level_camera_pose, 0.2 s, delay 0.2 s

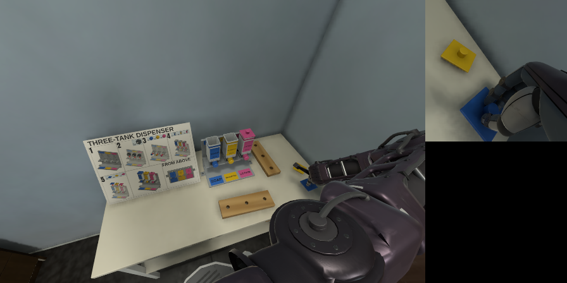R 441 624 352, 0 100 0, 82 0 57, 9, tips 13 26 104, 20 48 105, 5 49 105, -8 34 49, -18 33 44. Base. Head -36 45. Camera 683, 0 71 70, 100 0 0
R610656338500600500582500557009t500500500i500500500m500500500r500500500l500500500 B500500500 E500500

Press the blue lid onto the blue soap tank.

R599638340501600500578499562000t501514496i498494498m500493497r499502499l500501499
